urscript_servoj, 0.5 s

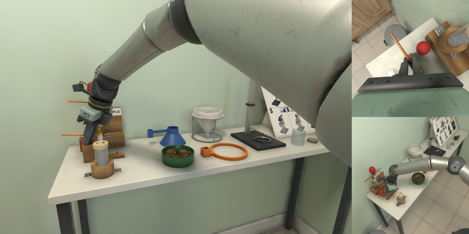R joints 5 64 35 59 -17 47 -42, 754 211 80, 20 36 -91, 87 -50 0, 11. Torso joints 469. Base. Camera 80 143 316, 91 -32 -25, -33 -94 1
servoj([0.0849, 1.1144, 0.6120, 1.0275, -0.2906, 0.8194, -0.7355])
rq_move(230)
set_torso([0.469])
set_base([0.000, 0.000, 0.0000])

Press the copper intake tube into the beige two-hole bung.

servoj([0.0861, 1.0695, 0.6203, 1.0160, -0.2780, 0.8713, -0.7285])
rq_move(254)
